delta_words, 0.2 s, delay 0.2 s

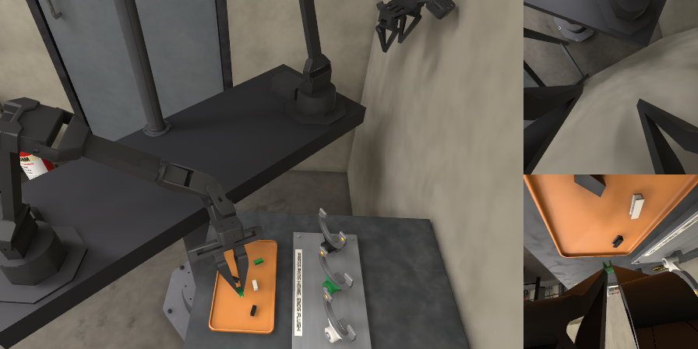R -55 688 387, 29 67 -69, 92 0 39, 8. L 332 453 938, 1 100 3, 72 -3 69, 66. Camera 757, -1 70 72, 100 1 0

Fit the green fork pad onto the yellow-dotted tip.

R right 55 up 64 away 17 ccw 4 tipright 1 close 8
